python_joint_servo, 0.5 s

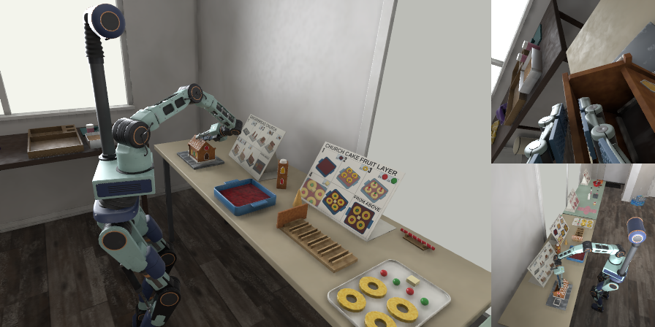R joints -42 68 -16 66 -100 -88 -84, 381 538 146, -61 68 -40, 68 18 -71, 18. Torso joints 385. Base. Camera 111 -1244 731, 28 88 -38, 96 -29 3
arm.servo_j([-0.741, 1.185, -0.287, 1.149, -1.741, -1.531, -1.459])
arm.gripper.move(0.018)
torso.move(0.385)
base.move(0.000, 0.000, 0.000)

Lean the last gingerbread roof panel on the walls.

arm.servo_j([-0.651, 1.170, -0.346, 1.092, -1.773, -1.662, -1.440])
arm.gripper.move(0.021)
